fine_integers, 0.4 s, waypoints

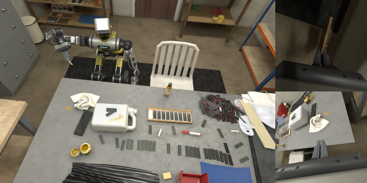R 461 -193 916, 61 37 -70, 12 -91 -39, 1. L 527 322 176, 76 8 -64, 64 7 77, 5. Base. Camera 1381 400 1848, -59 -2 -81, -9 99 4
46092,-19334,91590,-25638,314,-9190,138,52658,32233,17580,16168,18072,8418,537,0,0,0

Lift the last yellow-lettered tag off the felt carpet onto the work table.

46189,-19339,91506,-25646,321,-9171,22,52667,32232,17636,16143,18050,8451,12,7556,136,288
